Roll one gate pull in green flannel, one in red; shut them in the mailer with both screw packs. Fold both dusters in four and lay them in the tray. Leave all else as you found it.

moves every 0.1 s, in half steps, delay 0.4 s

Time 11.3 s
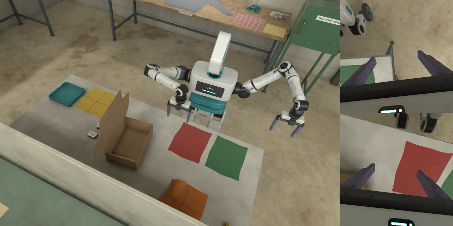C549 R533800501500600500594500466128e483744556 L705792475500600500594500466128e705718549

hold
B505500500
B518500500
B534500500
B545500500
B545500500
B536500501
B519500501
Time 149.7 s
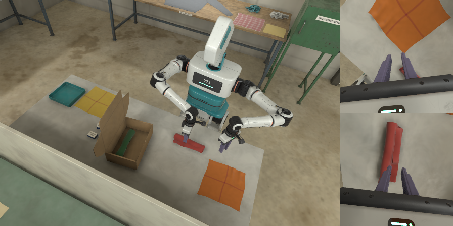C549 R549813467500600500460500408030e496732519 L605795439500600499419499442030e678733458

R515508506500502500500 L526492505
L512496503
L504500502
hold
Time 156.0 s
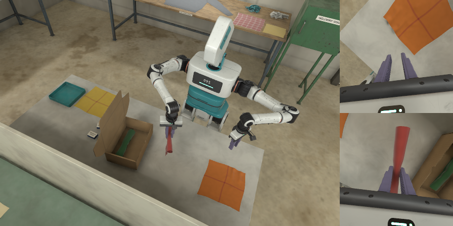C549 R516790455500600500400500501021e491721525 L617792442500600499419500442030e688735465

R483496498
hold
R500498500500500503500
hold
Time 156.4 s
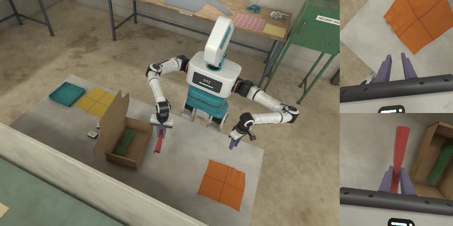C549 R504788453500600500402500518021e489722527 L617792442500600499419500442030e688735465

R503496500500500500500
hold
hold
R500498500
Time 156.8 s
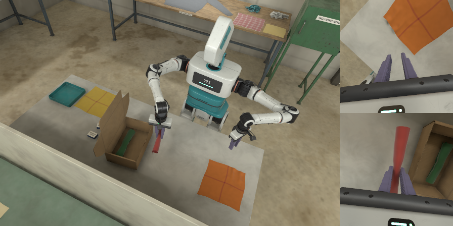C549 R503788453500600500402500520021e489722527 L617792442500600500419500442030e688735465

hold
hold
hold
hold
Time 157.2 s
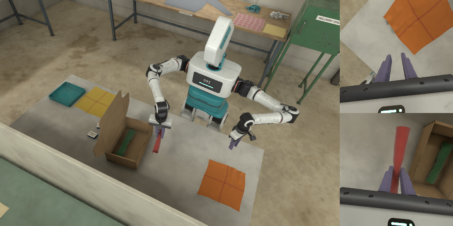C549 R503788453500600500402500520021e489722526 L617792442500600500419500442030e688735465

hold
hold
hold
hold
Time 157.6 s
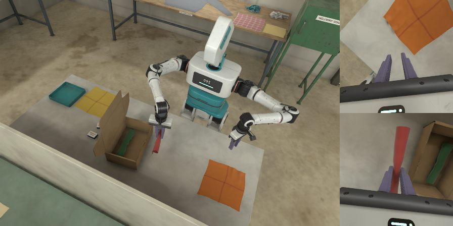C549 R503788453500600500402500520021e489722526 L617792442500600500419500442030e688735465

R472496503500502500500
R443496508500504500500
R432498509500506500500 L500500500
R436498508500506500500
R443498508500504500500
R443498508500504500500
R442502509500504500500
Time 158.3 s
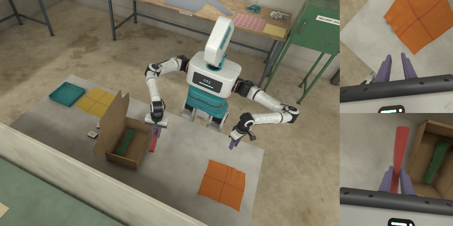C549 R495788454500600500402500522021e487723528 L617792442500600500419500442030e688735465

R443510511500504500500
R447524510498504501500
R456536508
R472544506500502500500
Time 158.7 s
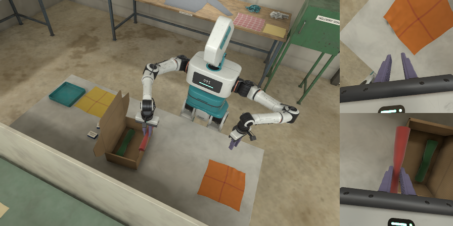C549 R482788455500600500403500525021e484724530 L617792442500600499419500442030e688735465

R487548502
R496552501
R500556500
R500560500
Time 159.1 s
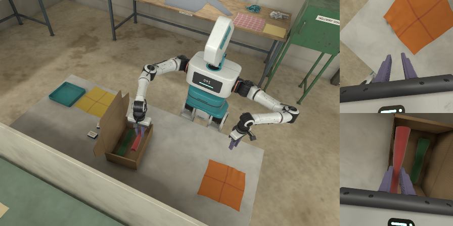C549 R471796457501600500404501528021e481729532 L617792442500600500419500442030e688735465

R498562501
R494548502
R488530504
R484518505
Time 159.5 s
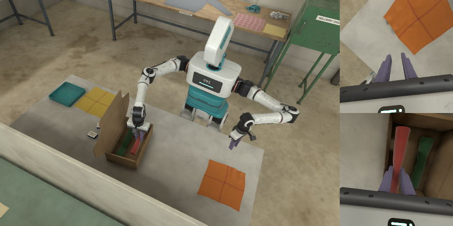C549 R471809457500600500404500528021e480735532 L617792442500600500419500442030e688735465

R484518505
R482518503
R482518506
R482516506
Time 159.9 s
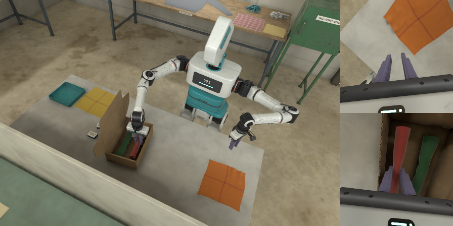C549 R469817458500600500404500528021e479739532 L617792442500600500419500442030e688735465

R482516506
R482518506
R481520504
R482518503
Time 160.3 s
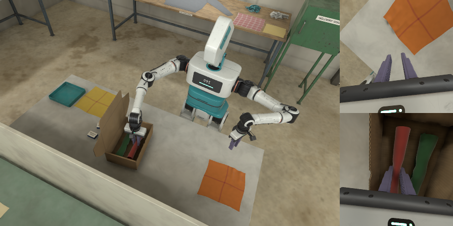C549 R465822459500600500404500528021e479742532 L617792442500600500419500442030e688735465

R485516504
R491510504
hold
hold
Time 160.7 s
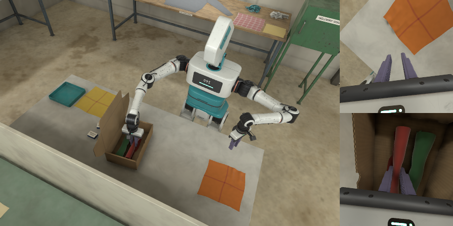C549 R460827460501600500404500528021e479745532 L617792442500600500419500442030e688735465

hold
hold
R500500500
hold
R502500499
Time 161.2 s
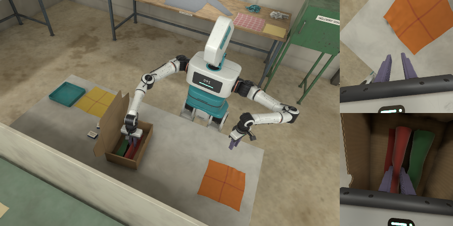C549 R459828461500600500404500528021e479746532 L617792442500600500419500442030e688735465

R502500499
hold
hold
R500502500500500500515
hold
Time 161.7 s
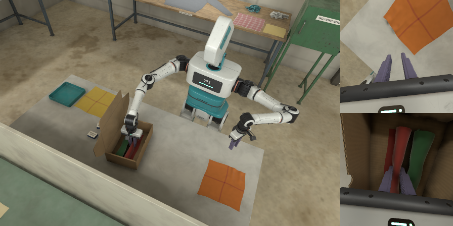C549 R459829461500600500404500528021e479747532 L617792442500600499419500442030e688735465

hold
hold
hold
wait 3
R500496500
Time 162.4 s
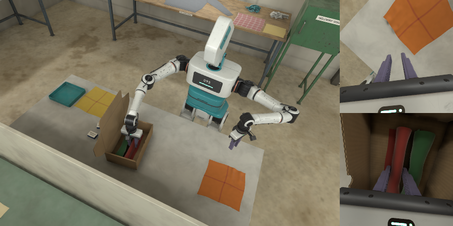C549 R459829461500600500404500528036e479747532 L617792442500600499419500442030e688735465

R500492500
R500484500
R500474500
R500466500
R501466502
R502458499e502468499
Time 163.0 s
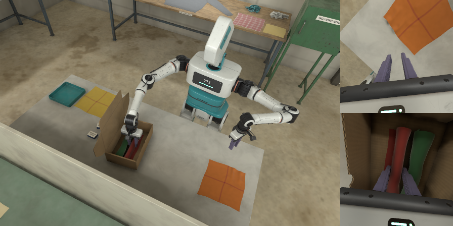C549 R459828461500600500404500528036e479746532 L617792442500600499419500442030e688735465

R502444499e501464502
R504432499
R507432500
R516436501498500501500
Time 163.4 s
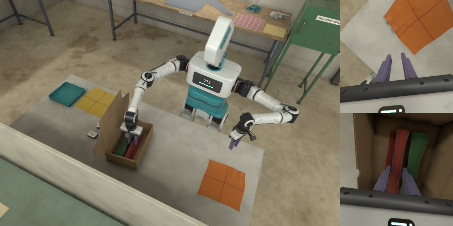C549 R459821461500600500404500528036e478743533 L617792442500600500419500442030e688735465

R529440505496500501500
R541446514496502501500
R554450522496502501500
R564454525496500501500
